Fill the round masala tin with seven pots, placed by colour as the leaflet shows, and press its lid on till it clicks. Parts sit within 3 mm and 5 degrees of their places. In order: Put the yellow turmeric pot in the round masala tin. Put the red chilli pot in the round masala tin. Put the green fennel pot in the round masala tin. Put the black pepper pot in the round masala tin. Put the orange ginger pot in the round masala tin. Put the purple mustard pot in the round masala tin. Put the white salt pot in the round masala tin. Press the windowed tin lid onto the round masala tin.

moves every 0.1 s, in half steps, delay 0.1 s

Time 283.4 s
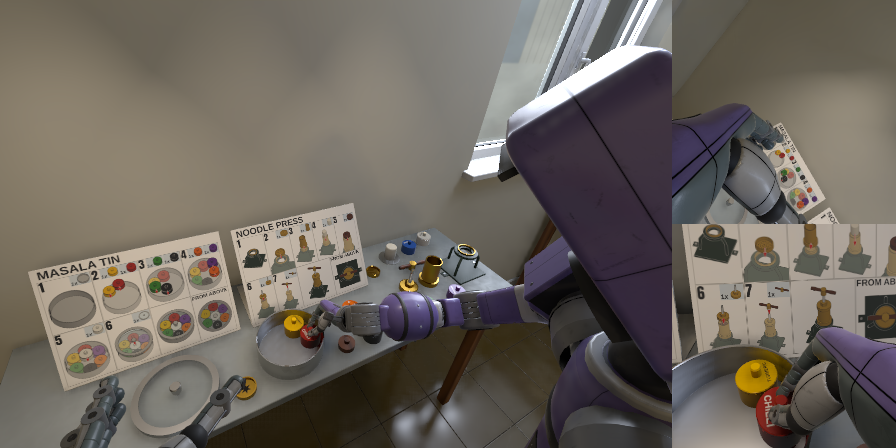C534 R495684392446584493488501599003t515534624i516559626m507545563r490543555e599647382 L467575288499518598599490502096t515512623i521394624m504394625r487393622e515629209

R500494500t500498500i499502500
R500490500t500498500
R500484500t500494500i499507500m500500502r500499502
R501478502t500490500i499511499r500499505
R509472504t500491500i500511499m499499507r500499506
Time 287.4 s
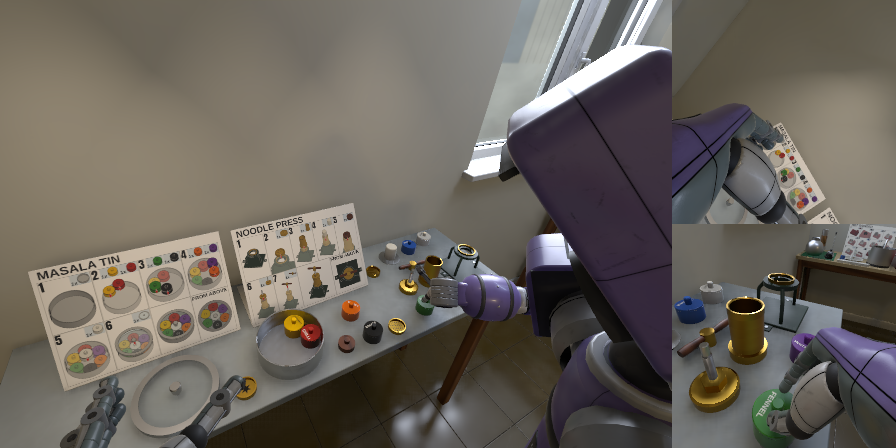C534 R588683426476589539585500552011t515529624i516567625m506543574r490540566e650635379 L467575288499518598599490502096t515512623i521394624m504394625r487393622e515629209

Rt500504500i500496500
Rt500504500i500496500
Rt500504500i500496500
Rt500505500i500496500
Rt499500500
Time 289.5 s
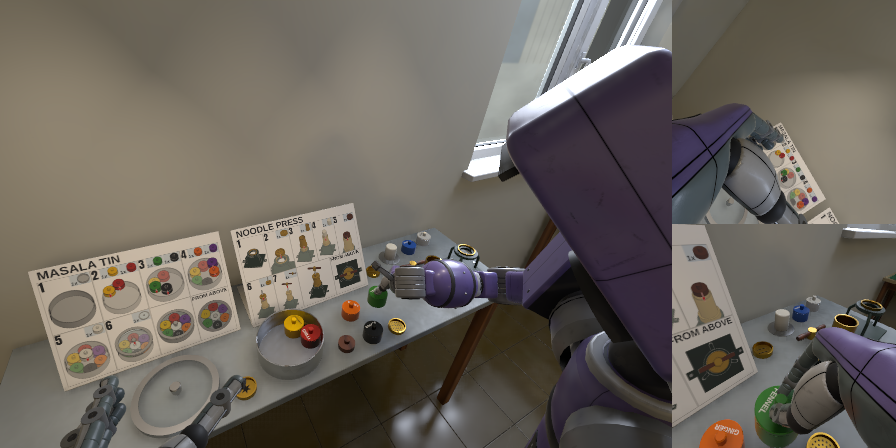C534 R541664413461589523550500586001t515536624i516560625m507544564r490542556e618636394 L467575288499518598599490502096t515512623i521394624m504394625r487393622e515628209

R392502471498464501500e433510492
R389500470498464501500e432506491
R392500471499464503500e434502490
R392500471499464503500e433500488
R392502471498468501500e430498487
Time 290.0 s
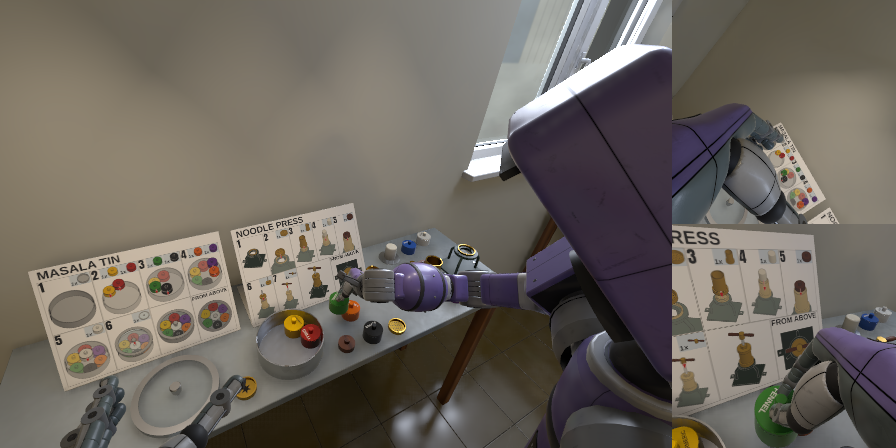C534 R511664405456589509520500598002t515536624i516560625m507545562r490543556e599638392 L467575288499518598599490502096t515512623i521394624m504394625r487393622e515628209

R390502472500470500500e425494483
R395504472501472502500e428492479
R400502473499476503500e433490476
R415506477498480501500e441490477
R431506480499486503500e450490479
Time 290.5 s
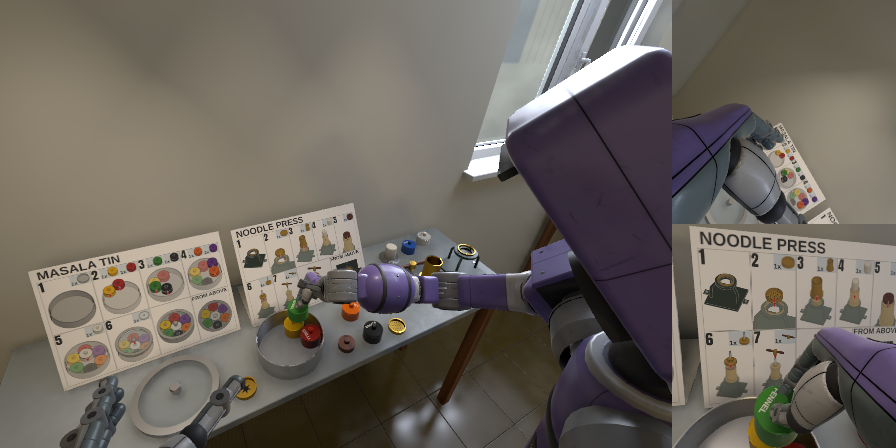C534 R483664398455589498494500600002t515536624i516560625m507545562r490543556e580636387 L467575288499518598599490502096t515512623i521394624m504394625r487393622e515628209

R449508484499490503500
R462508488
R473510492
R484508495500500500500
hold
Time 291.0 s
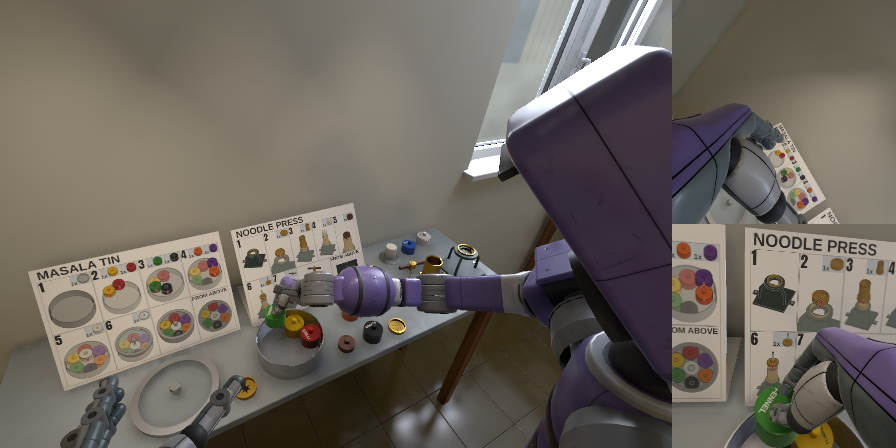C534 R470666394455589493486500599002t515536624i516560625m507545562r490543556e570634383 L467575288499518598599490502096t515512623i521394624m504394625r487393622e515629209

hold
hold
R502504495
R502508490
R503512492
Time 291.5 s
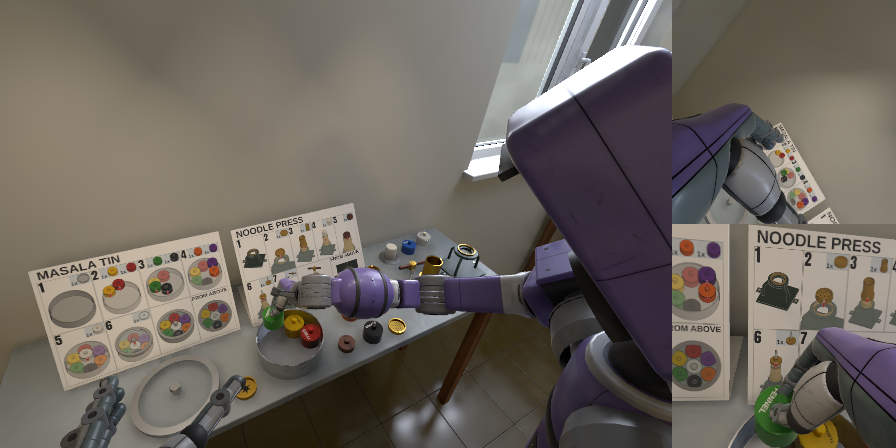C534 R469667393455589494486500599002t515536624i516560625m507545562r490543556e569634382 L467575288499518598599490502096t515512623i521394624m504394625r487393622e515629209

R501516497
R500524500
R500530500
R500534500
R501536502
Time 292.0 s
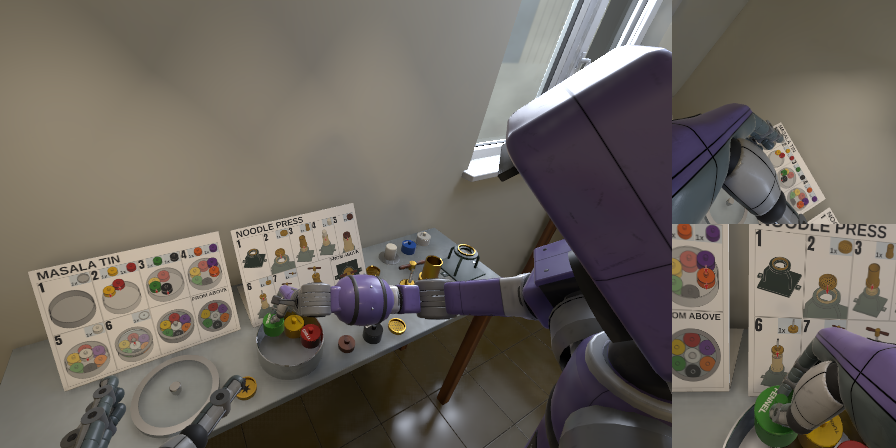C534 R469673392455589494486500599002t515536624i516560625m507545562r490543556e569636380 L467575288499518598599490502096t515512623i521394624m504394625r487393622e515629209

R502536504
R501534506
R500526504
R501520502
R500516500
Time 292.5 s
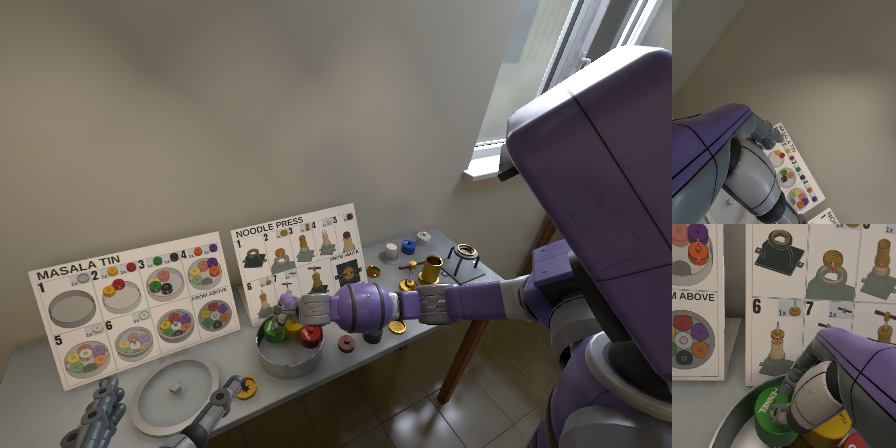C534 R469682393455589494486500599002t515536624i516560625m507545562r490543556e570638378 L467575288499518598599490502096t515512623i521394624m504394625r487393622e515629209

R500510500
hold
Re499496507
hold
R501500502
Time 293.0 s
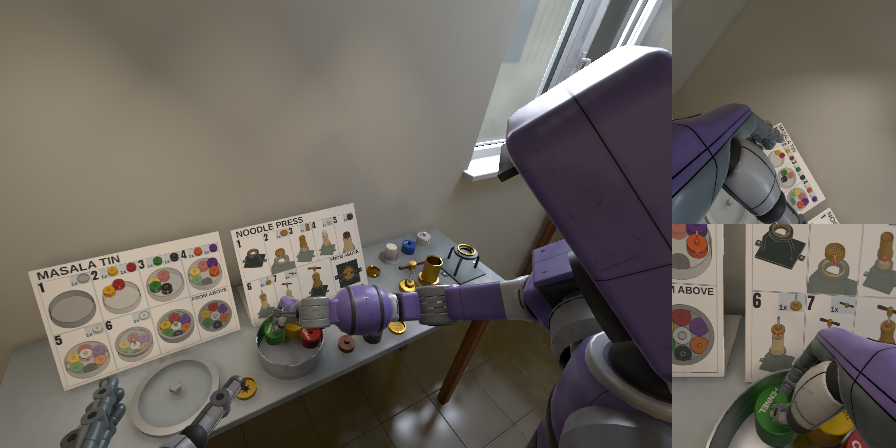C534 R469684393455589494486500599002t515536624i516560625m507545562r490543556e570639378 L467575288499518598599490502096t515512623i521394624m504394625r487393622e515629209

Rt501510497i502491497
Rt500503499i500497499
R500498500t500499500i500501500
Rt500499500
R500496500t500498500i500502500
R500494500t500498500i500502500
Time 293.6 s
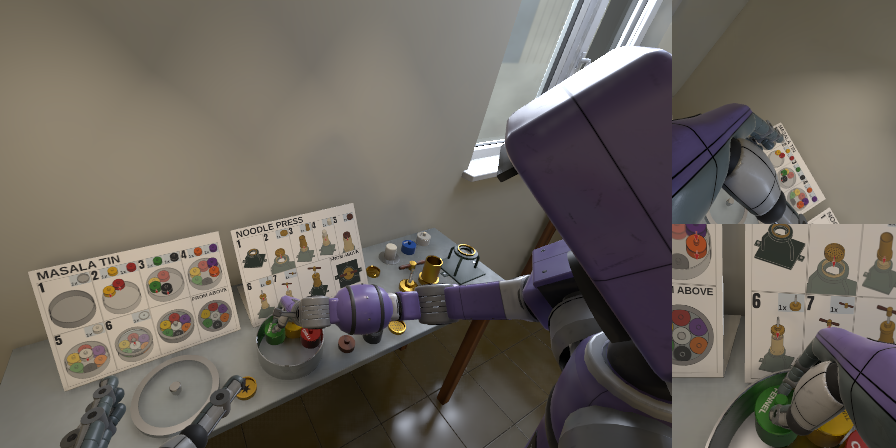C534 R469683393455589494486500599004t515534624i516562625m507545562r490543556e570638378 L467575288499518598599490502096t515512623i521394624m504394625r487393622e515629209

R500490500t500493500i499506500m500500502r500499502
R500484500t500488500i499510500m500497504r500499505
R500478500m500500505r500497506
R510472502i500505500m500498508r500498506
R523470501500502500500m500500506r500499505
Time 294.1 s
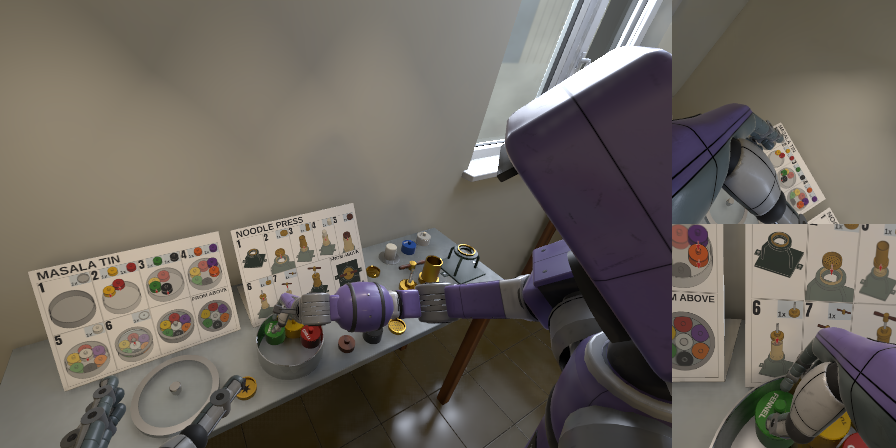C534 R469680393455589494486500599019t515523624i515571625m507543566r490541560e570638379 L467575288499518598599490502096t515512623i521394624m504394625r487393622e515629209

R551476503500506500500m500500506r500500504
R573484502500512500500
R592492504500520500500e566516522
R603496503500524500500e571514519
R607498502499526498500e571516515
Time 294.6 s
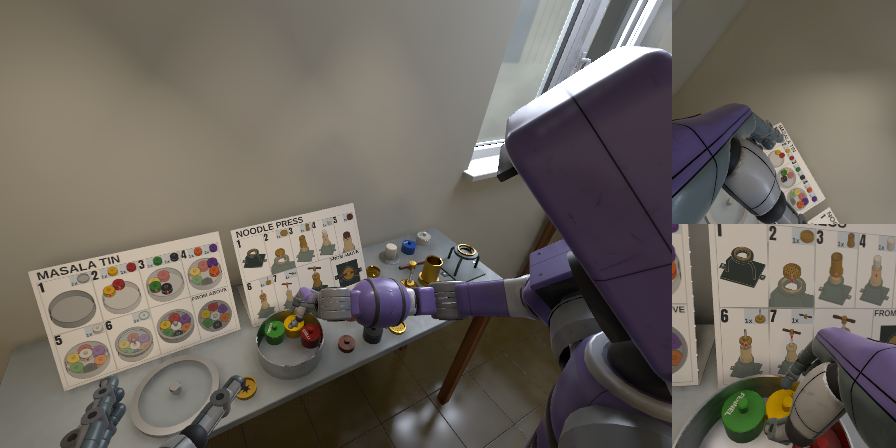C534 R481674394454589497492500600022t515521624i515573625m507543573r490540565e582640384 L467575288500518598599490502096t515512623i521394624m504394625r487393622e515629209

R607500502499528498500e567516508
R606502503499530498500e565512504
R607502502500532500500e567508503
R606502503500530500500e566506501
R605504502499528498500e566504501
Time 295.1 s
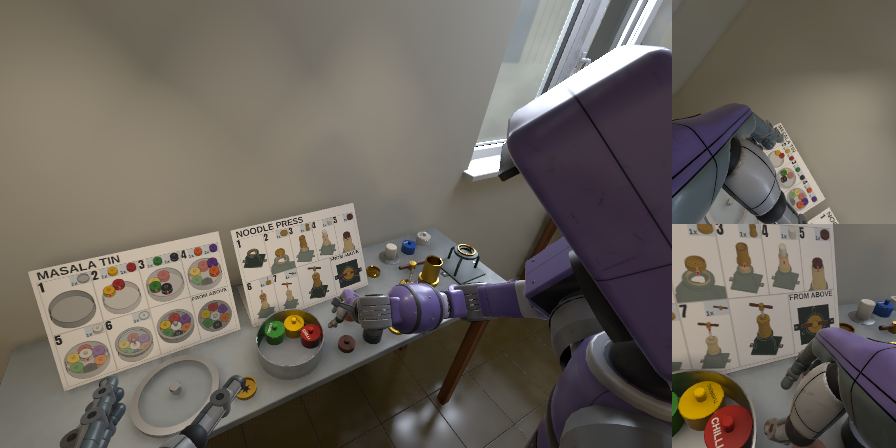C534 R513674395455589509520500598022t515521624i515573625m507544574r490540566e601644387 L467575288500518598599490502096t515512623i521394624m504394625r487393622e515628209

R598506503499524498500e564498502
R588508504501520497500
R571508506502516499500
R558510503500510500500
R540512504
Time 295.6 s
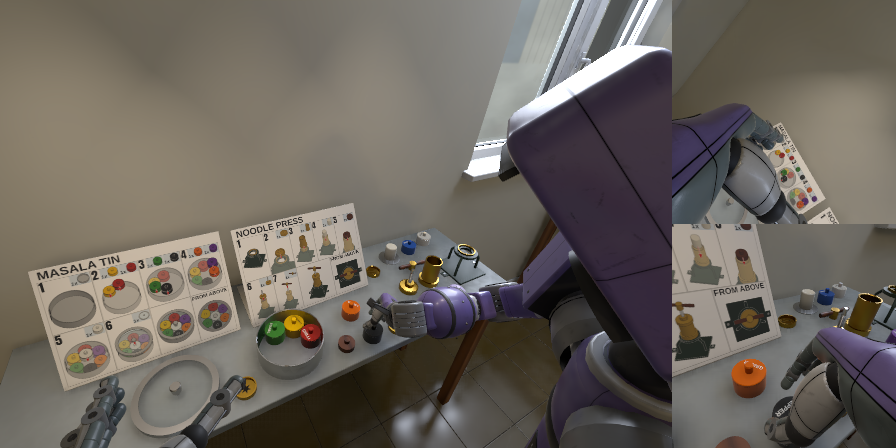C534 R537675396458589518539500592022t515521624i515573625m507544574r490540566e618643387 L467575288500518598599490502096t515512623i521394624m504394625r487393622e515629209

R526514502499502498500
R514510502
hold
R500500500
hold
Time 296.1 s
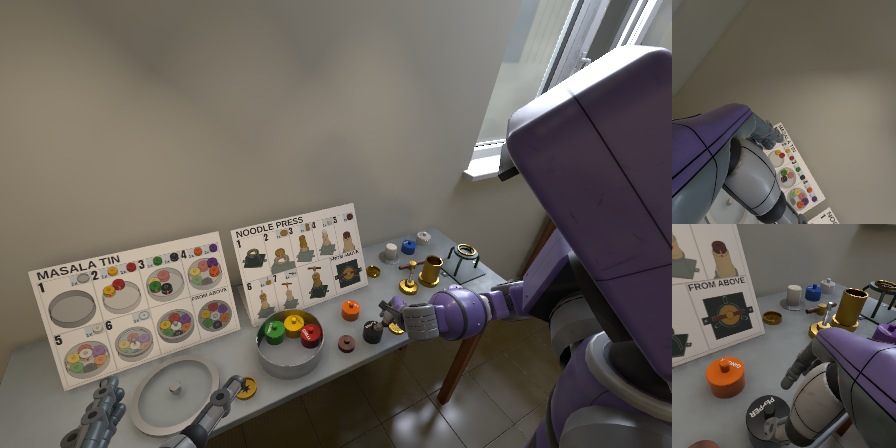C534 R544677397458589519541500591022t515521624i515573625m507544574r490540566e624642387 L467575288499518598599490502096t515512623i521394624m504394625r487393622e515629209

R498502501t500502500i500498500
R496516505t500505500i500496500
R490528507
R490530507t500504500i500496500e495504498
R491524505t500503500i500496500e496502500
R495516503t500503500i500496500
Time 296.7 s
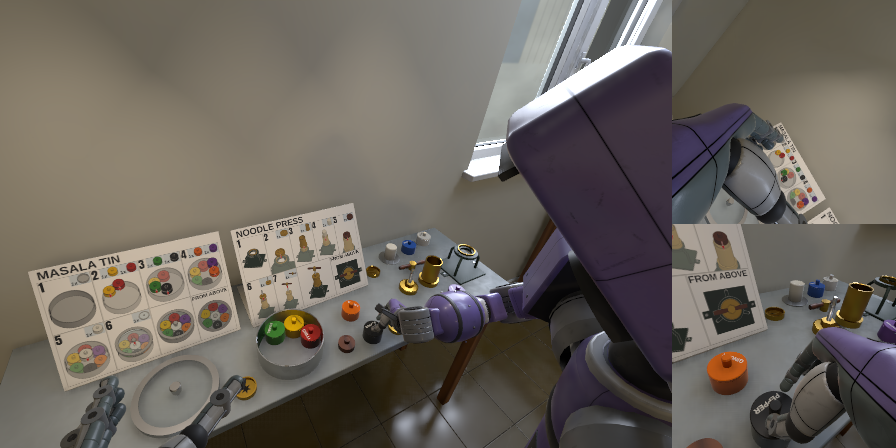C534 R542682398458589519541500591016t515526624i515569625m507544574r490540566e623643387 L467575288499518598599490502096t515512623i521394624m504394625r487393622e515629209

R496510502t500503500i500496500
Rt500503500i500496500
Rt500504500i500496500
Ri500496500
Rt500504500i501496500
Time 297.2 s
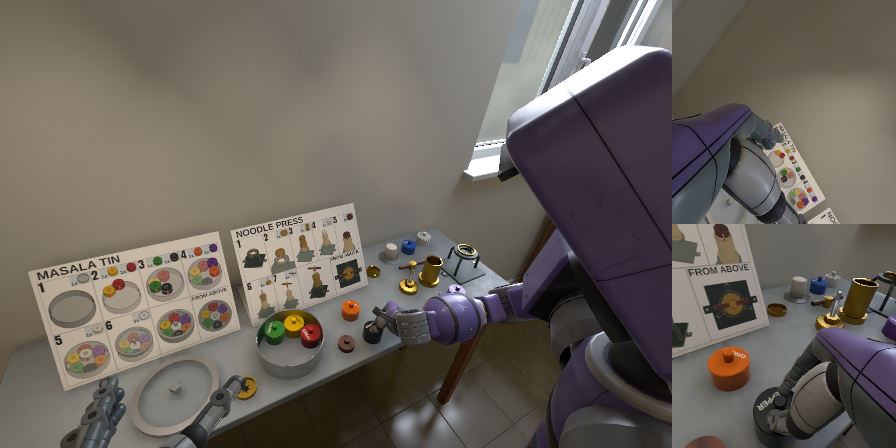C534 R541685398458589519541500591008t515530624i515563625m507544574r490540566e623643386 L467575288499518598599490502096t515512623i521394624m504394625r487393622e515629209

Rt500504500i501495500
Rt500504500i501495500
Rt500502499i500498499
R500498500t501507497i501493497m500500499r500500499
R500486500t501513495i502488495m500500497r500500497
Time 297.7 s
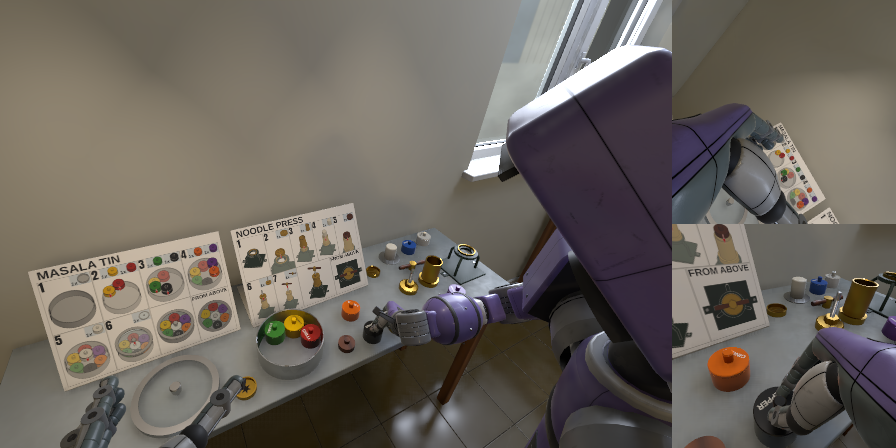C534 R541684398458589519541500591004t515532625i516559626m507544574r490540566e623643386 L467575288499518598599490502096t515512623i521394624m504394625r487393622e515629209

R497470499t501514495i502487495
R492456497500496500500t501513496m500500497r500500497
R482446496500492500500m500500497r500500497
R460440492500486500500m500500497e463494515
R435440484500482500500m500500497r500500497e438498512
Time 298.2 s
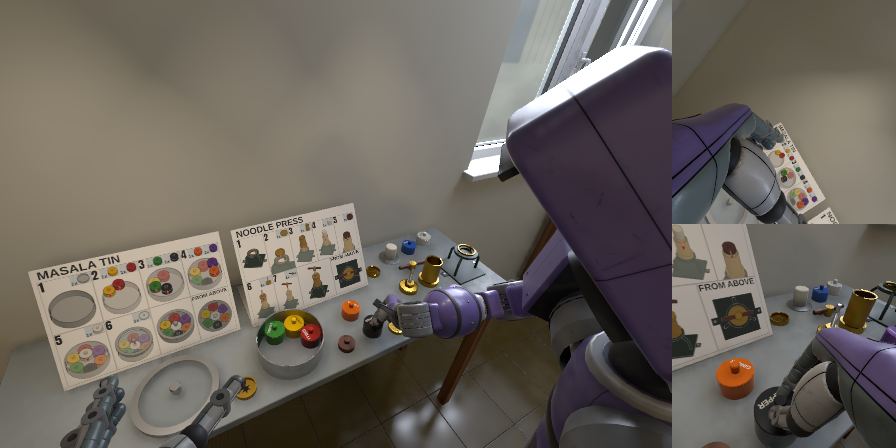C534 R540676398458589518539500592002t515534624i516558625m507544570r490540562e621642388 L467575288499518598599490502096t515512623i521394624m504394625r487393622e515629209

R414450477500476500500e423502504
R402468472500472500500m500500497r500501497e420502499
R393478472500468500500
R390488472501468502500
R393496472501468502500m500500497r500501499
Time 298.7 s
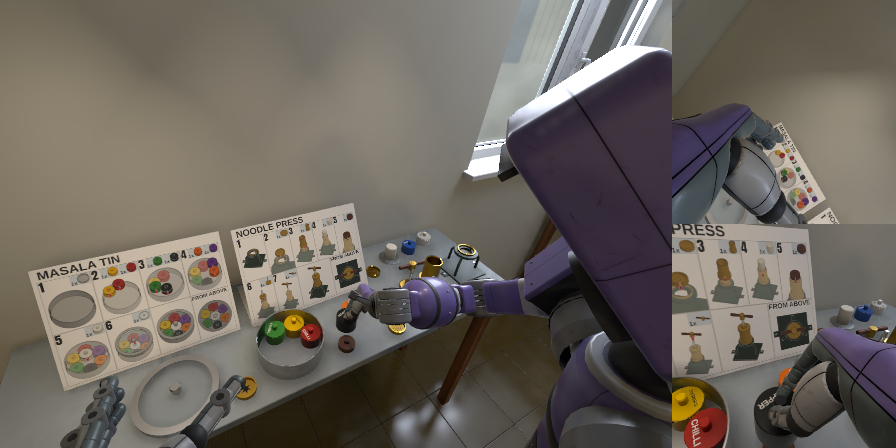C534 R517665392455589508517500599002t515534624i516558625m507544566r490541557e601642389 L467575288499518598599490502096t515512623i521394624m504394625r487393622e515629209

R390498472498468501500
R390500472498468501500e428486488
R393502472499470503500m500501499r500501499e432482486
R404502476501476502500e436484482
R414504477501480502500e441486479
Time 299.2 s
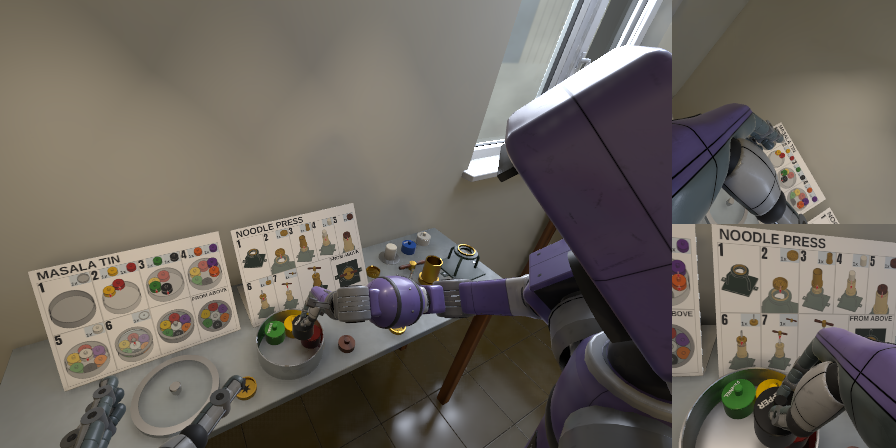C534 R488664384455589495489500599003t515534624i516558625m507544563r490542556e582640385 L467575288499518598599490502096t515512623i521394624m504394625r487393622e515628209

R432506482499486503500
R447506485498492501500
R460508489498496501500
R474510493
R487508498
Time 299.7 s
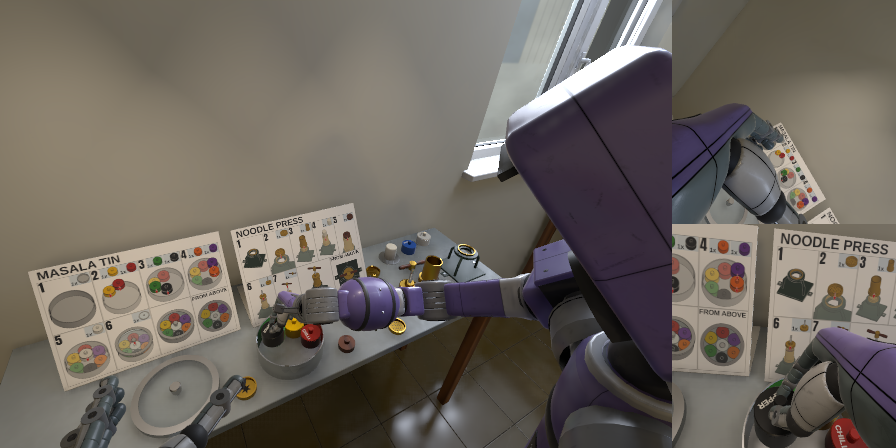C534 R470665379456589489477500597003t515534624i516558625m507545562r490543556e569637379 L467575288499518598599490502096t515512623i521394624m504394625r487393622e515629209

hold
hold
hold
R502510499
R504522498
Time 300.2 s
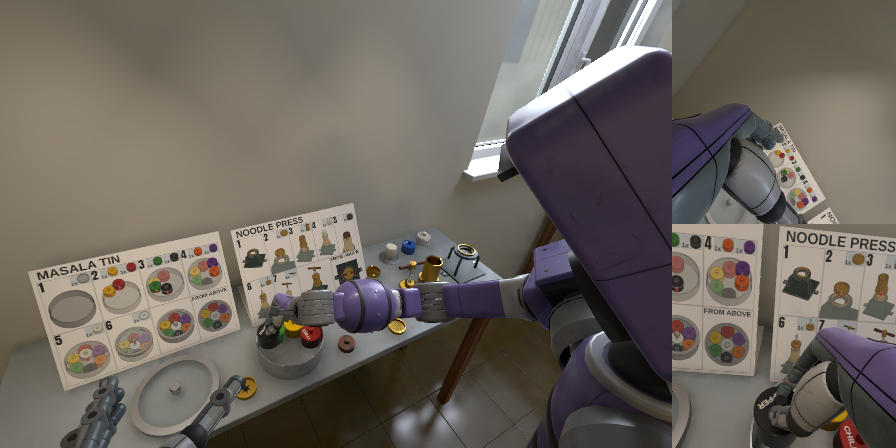C534 R468667379455589489477500597003t515534624i516558625m507545562r490543556e568637378 L467575288499518598599490502096t515512623i521394624m504394625r487393622e515629209

R504532498
R502534499
R500536500
R500536500
R498536501
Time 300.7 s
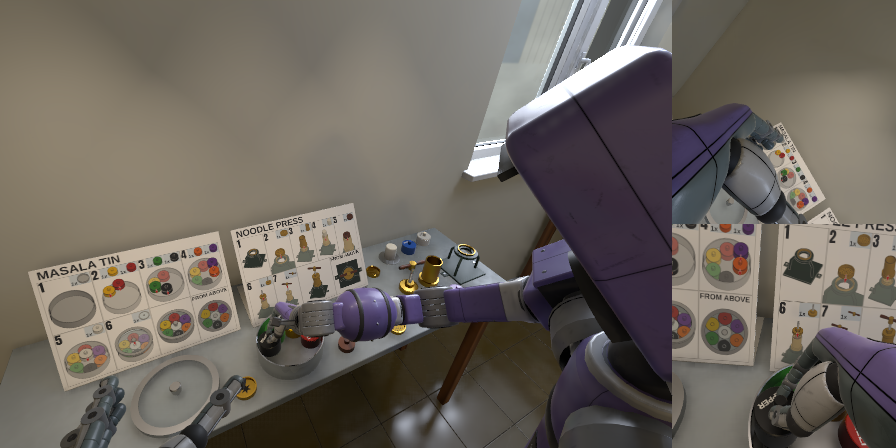C534 R469674378455589489477500597003t515534624i516558625m507545562r490543556e570639377 L467575288499518598599490502096t515512623i521394624m504394625r487393622e515629209

R496532502e498502496
R496526502
R498520501
R501516497
R500510500
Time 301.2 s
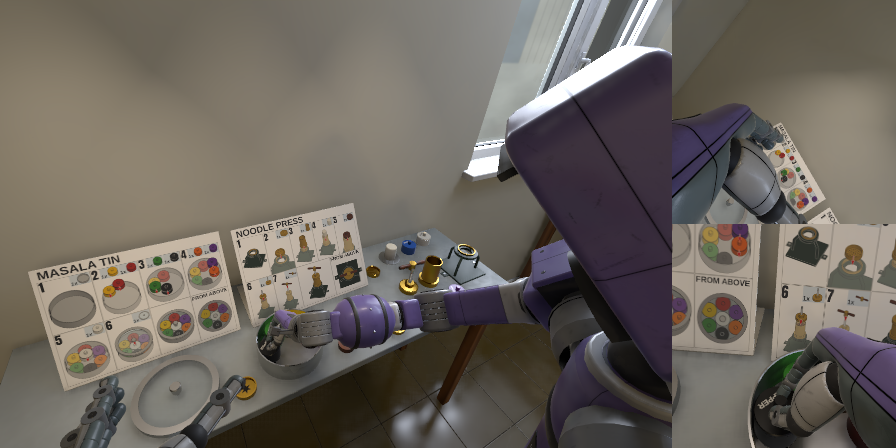C534 R468682379455589489477500597003t515534624i516558625m507545562r490543556e570640375 L467575288499518598599490502096t515512623i521394624m504394625r487393622e515629209

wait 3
Rt501506498i501494498
R500498500t499500500i500499500
Rt500499500i500501500
R500496500t500499500i500502500
R500494500t501498500i500502500
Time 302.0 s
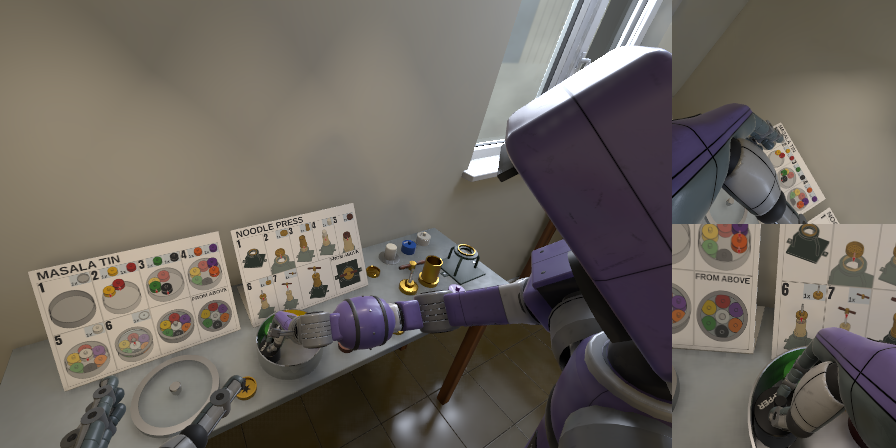C534 R468684379455589489477500597005t515532624i516559625m507545562r490543556e570641375 L467575288499518598599490502096t515512623i521394624m504394625r487393622e515629209

R500490500t501498500i500503500
R500486500t500491500i499509500m500499504r500499504
R503480501t499491500i499511500r500498506
R509472504m499499508r500497507
R519468510t500496500m499499507r500499505
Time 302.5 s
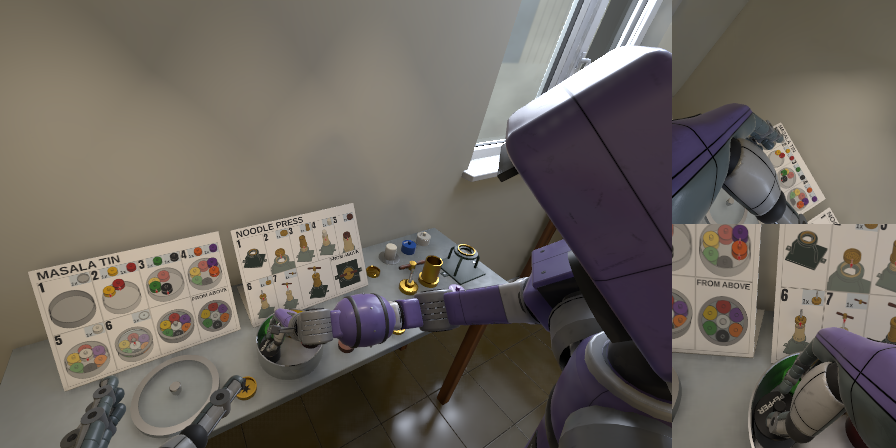C534 R468680379455589489477500597016t515525624i515568625m507544565r490542559e570640375 L467575288499518598599490502096t515512623i521394624m504394625r487393622e515629209

R537474523500506500500m499500506r500500504
R558484537500512500500m500500503r500500503e546502532
R576492546500518500500m500500502e560504536
R585494550501522502500e567506533
R586498552501524502500e569508527
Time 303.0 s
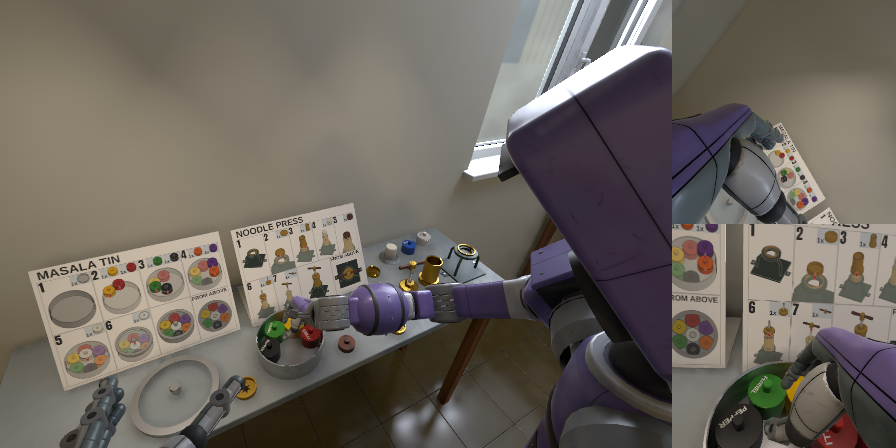C534 R478674385454589492483500599022t515521624i515573625m506543573r490540565e580640383 L467575288500518598599490502096t515512623i521394624m504394625r487393622e515629209

R587498554500526500500e567504524
R589502553500528500500e566502522
R590502555500530500500e565498520
R586504552500528500500e564494518
R587502554501526502500e567490519
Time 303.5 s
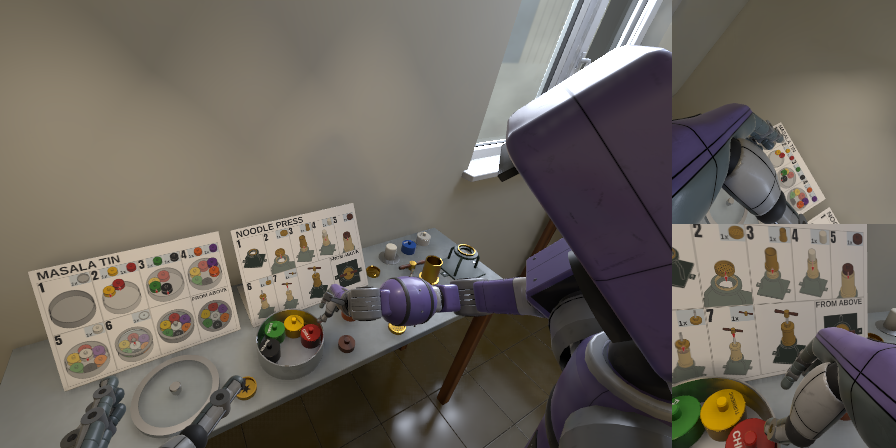C534 R504674401453588505509500600022t515521624i515573625m506543574r490540566e598641389 L467575288500518598599490502096t515512623i521394624m504394625r487393622e515629209

R578504550501522502500e563488517
R569506545500518500500
R555506537500512500500
R544510529500508500500
R530512523
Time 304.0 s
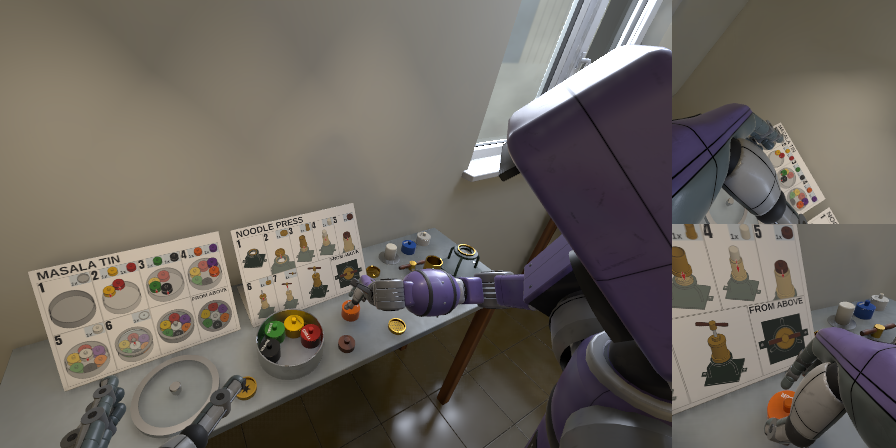C534 R524675413453587514527500596022t515521624i515573625m506543574r490540566e614638393 L467575288500518598599490502096t515512623i521394624m504394625r487393622e515629209

R520514517500502500500
R509510509
hold
hold
hold
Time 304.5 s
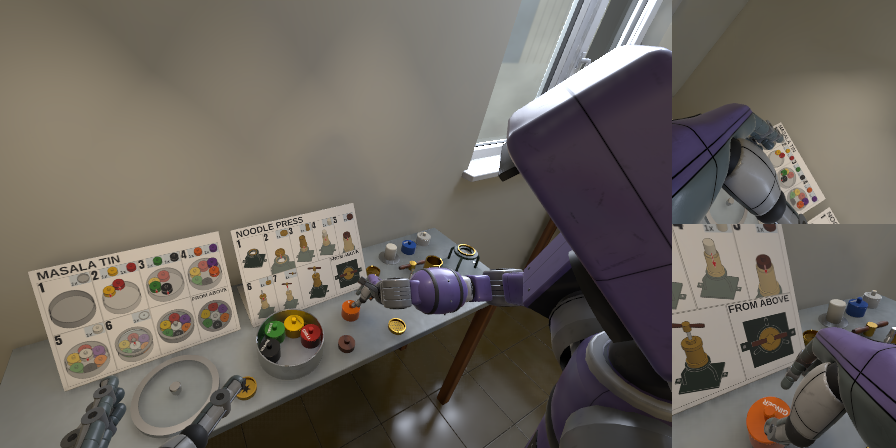C534 R528677417453587514529500596022t515521624i515573625m506543574r490540566e618637394 L467575288500518598599490502096t515512623i521394624m504394625r487393622e515629209

R495514503t500504500i500496500
R488528504
R487532505i500496500
R489524501t500503500i500496500
R494516501t500503500i500496500
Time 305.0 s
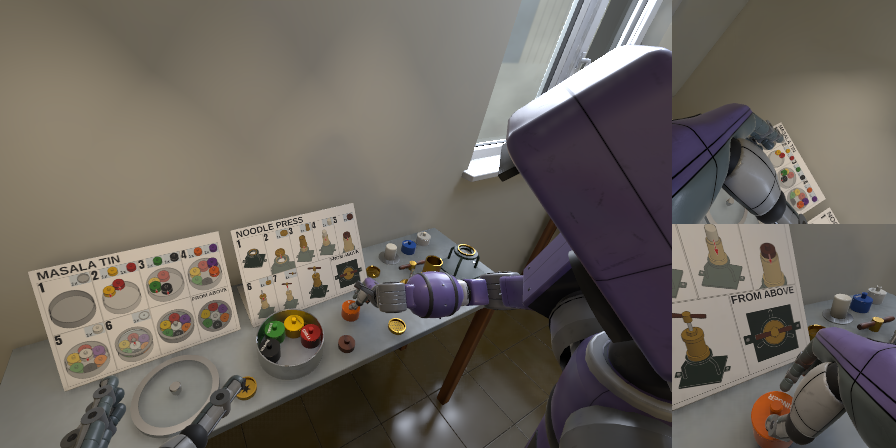C534 R526683418453587514529500596017t515525624i515569625m506543574r490540566e617639392 L467575288499518598599490502096t515512623i521394624m504394625r487393622e515629209

R496510502i500496500e495498503
R498506501t500503500i500495500
Rt500503500i500495500
Rt500503500i500495500
Rt500503500i501495500
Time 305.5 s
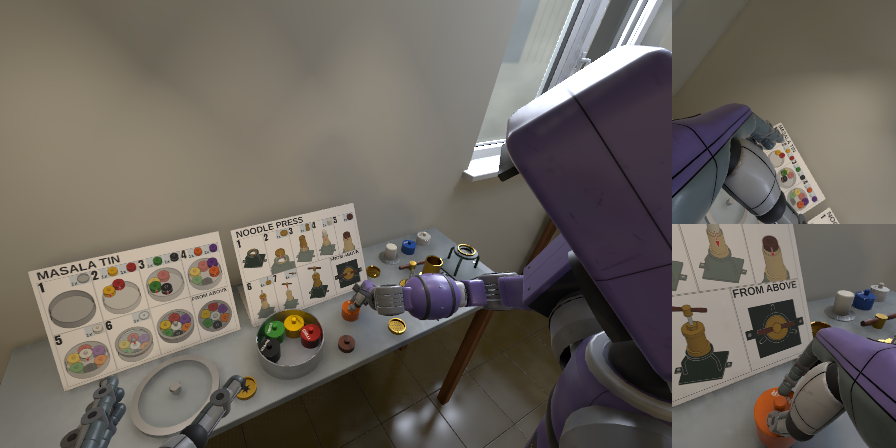C534 R526684418453587514529500596009t515529624i515563625m506543574r490540566e616639392 L467575288499518598599490502096t515512623i521394624m504394625r487393622e515629209

Rt500503500i501495500
Rt500503500i501495500
Rt500503500i500495500
R500498500t500501500i500497499
R500488500t500507498i501492497m500500499r500500499
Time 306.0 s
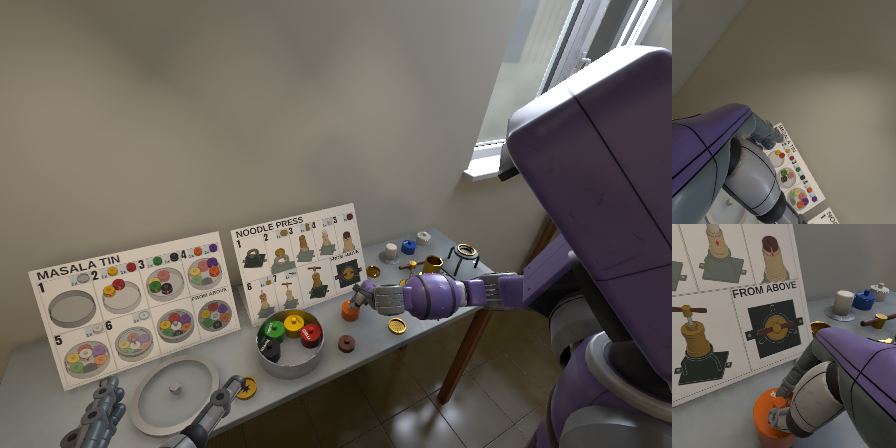C534 R526684418453587514529500596004t515531624i516558626m506543574r490540566e616639392 L467575288499518598599490502096t515512623i521394624m504394625r487393622e515629209

R499474498t501513496i502488495m500500497r500500497
R496458497500498500500t501515495i502487495
R492450493500494500500i502486495m500500497r500500497
R480444479500486500500m500500497r500500497
R465442464499480498500t502514496m500500497
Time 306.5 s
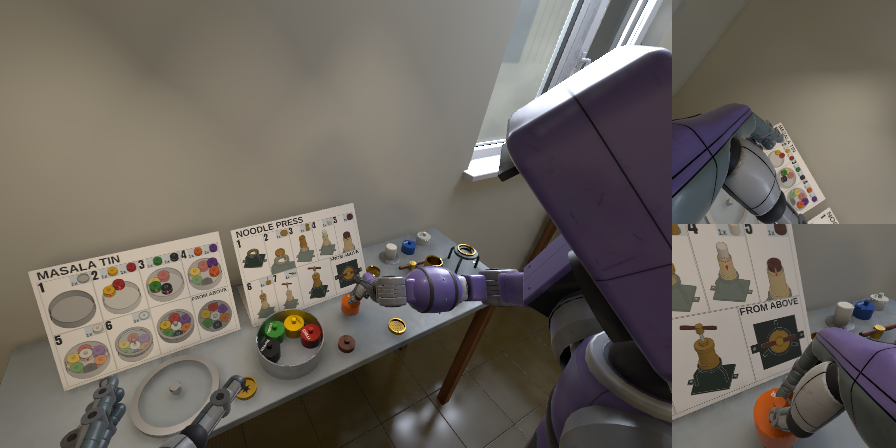C534 R524675417453587513526500596003t515533624i516557625m506543570r490540562e615637394 L467575288499518598599490502096t515512623i521394624m504394625r487393622e515629209

R448448448500472500500m500500497r500500497e465494507
R439462435500468500500e458500502
R433476431500466500500m500500497r500501497e453504496
R432486430500464500500e452508491
R431492428500464500500e451508488
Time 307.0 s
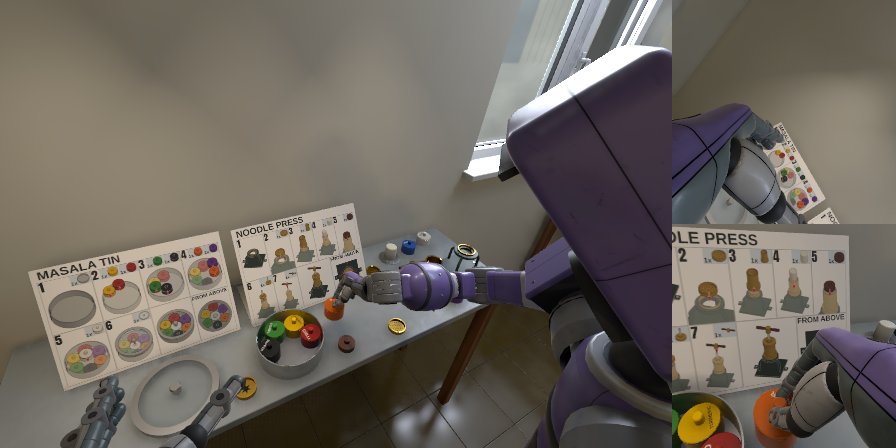C534 R511665403452587502503500600003t515532624i516556625m506544567r490540559e606637395 L467575288499518598599490502096t515512623i521394624m504394625r487393622e515629209

R432498430498464501500m500501497r500501499e451508485
R432500430498466501500e450506483
R431502428500468500500e447506480
R437502436500474500500r499501499e449506479
R446504445498480501500e456504480
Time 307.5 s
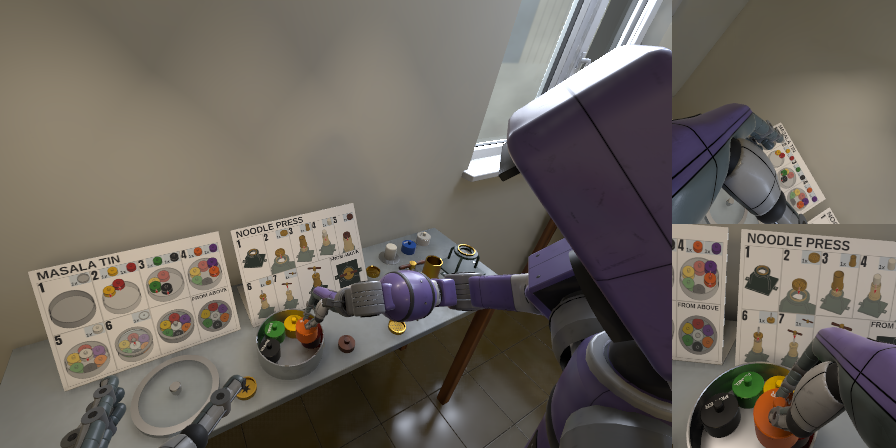C534 R493664383454588486471500596003t515532624i516556625m506545563r490542557e592638390 L467575288499518598599490502096t515512623i521394624m504394625r487393622e515628209

R460504458498486501500
R469504467501490502500
R478508475
R483508480
hold
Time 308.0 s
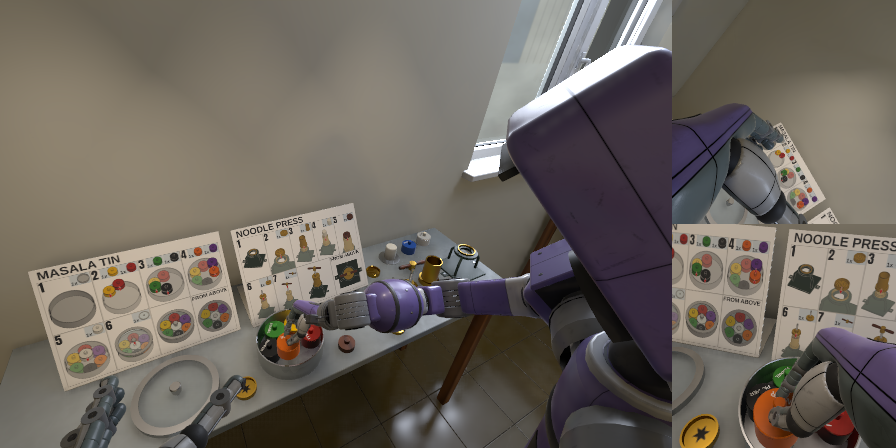C534 R482666372456588481460500592003t515532624i516556625m506545563r489543556e583640385 L467575288499518598599490502096t515512623i521394624m504394625r487393622e515629209

hold
R501500502
hold
R500502500
R499510503
R500520504
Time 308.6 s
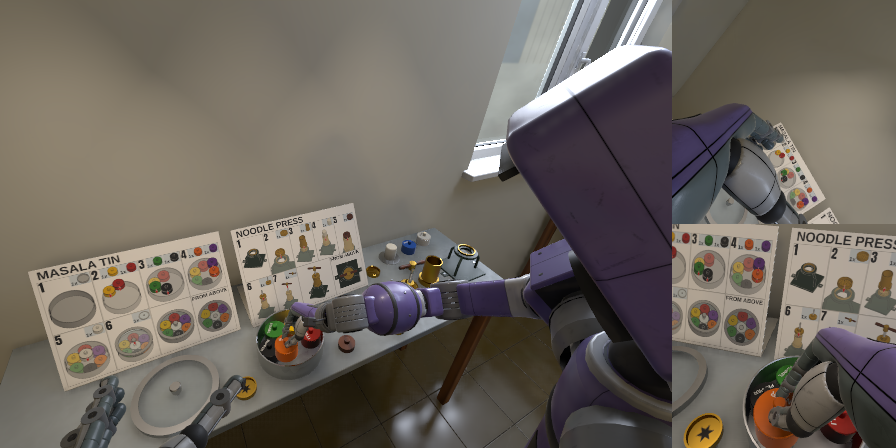C534 R481667371455587481460500592003t515532624i516556625m506545563r489543556e582640384 L467575288499518598599490502096t515512623i521394624m504394625r487393622e515629209

R502530504
R501534502
R500536500
R500534500
R499534498
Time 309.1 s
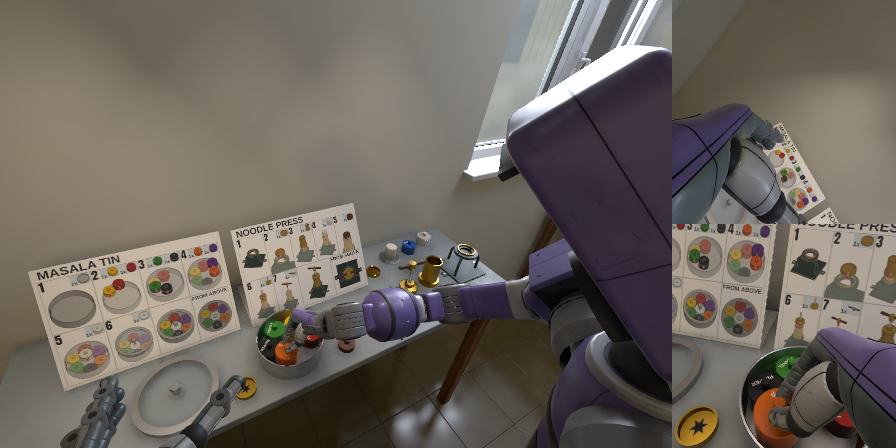C534 R481674371455587481460500592003t515532624i516556625m506545563r489543556e584642383 L467575288499518598599490502096t515512623i521394624m504394625r487393622e515629209

R499532498
R498528496e501502497
R499522498
R500514500
R500510500
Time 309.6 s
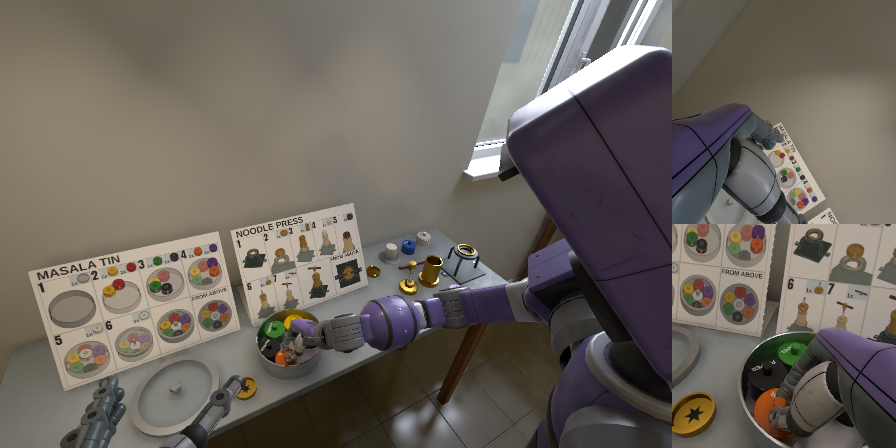C534 R480682371455587481460500592003t515532624i516556625m506545563r489543556e584644381 L467575288499518598599490502096t515512623i521394624m504394625r487393622e515628209

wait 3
Rt501507498i501493498
R500500500t499500500i500499500
Rt500499500i500501500
R500498500t500498500i500501500
R500496500t500498500i500502500
R500490500t500497500i499503500
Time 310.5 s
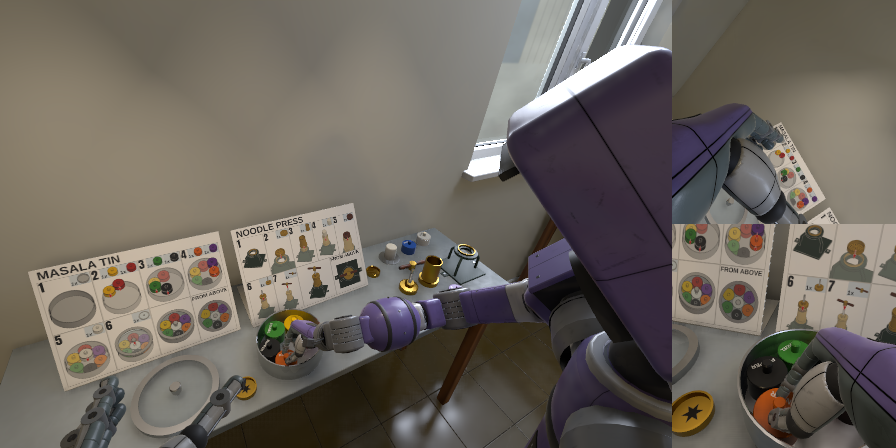C534 R481683371455587481460500592006t515530624i516558626m506545563r489543556e584644381 L467575288499518598599490502096t515512623i521394624m504394625r487393622e515629209

R500484500t500496500i499507499m500500502r500499504
R503478501t500498500m500499507r501498506
R510472506t500501500m500500506r501498507
R522468511500502500500m500500503r500499505
R548474522499508498500m500499504r500500504
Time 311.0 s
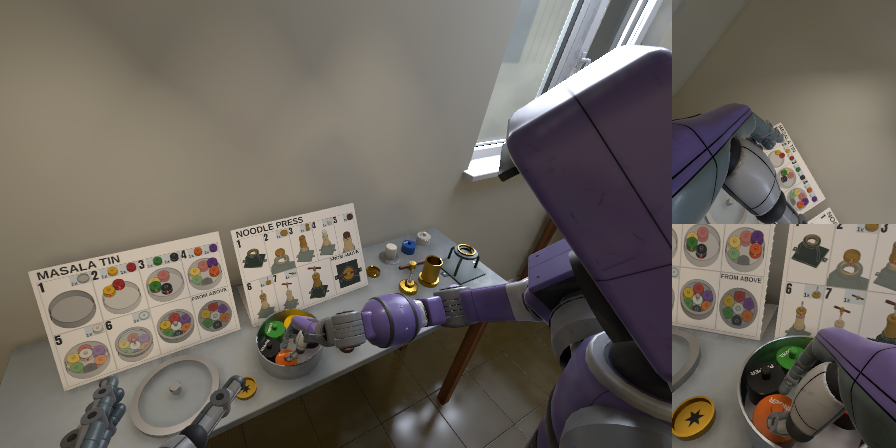C534 R481680371455587481460500592012t515527624i515565625m506544567r490541561e585643382 L467575288499518598599490502096t515512623i521394624m504394625r487393622e515629209

R571484533499516498500
R587492540500522500500m500499504e569496527
R596496545500526500500e575494526
R598498546500530500500m500501502e575492522
R600500545500534500500
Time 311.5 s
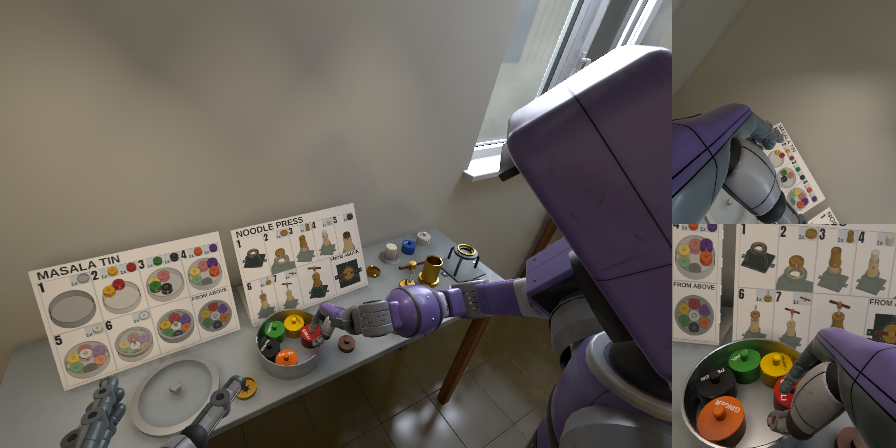C534 R500674380453587488474500597011t515529624i515566625m507543573r490541566e600642388 L467575288500518598599490502096t515512623i521394624m504394625r487393622e515629209

R597500544499534498500
R598500546499536498500
R596500545502538499500e564482510
R596502545502538499500e560478511
R593502544499538498500e558476508
